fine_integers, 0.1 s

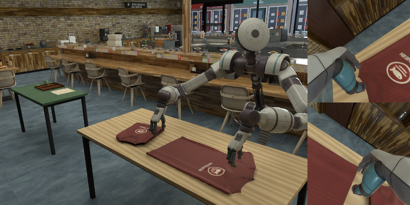R 818 -305 156, -17 0 -99, 99 -1 -17, 51, tips 21 22 153, 30 94 154, 6 93 155. L 822 293 156, -17 1 -99, -99 1 17, 50, tips 22 -22 153, 30 -93 155, 6 -94 154. Base. Camera 2020 898 909, -66 -69 -30, -71 70 -4
81849,-30465,15604,-21394,-21254,1863,5056,2127,2239,15311,2955,9365,15438,591,9306,15470,82242,29298,15574,21180,-21492,-1877,5049,2185,-2234,15305,2983,-9293,15453,589,-9352,15433,0,0,0

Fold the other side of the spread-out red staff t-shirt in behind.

78717,-30430,15597,-21502,-21372,1536,5057,2119,2252,15312,2932,9441,15403,594,9299,15474,79077,29412,15468,21256,-21578,-1629,5043,2170,-2192,15320,2986,-9281,15453,591,-9346,15438,9,-1,-1
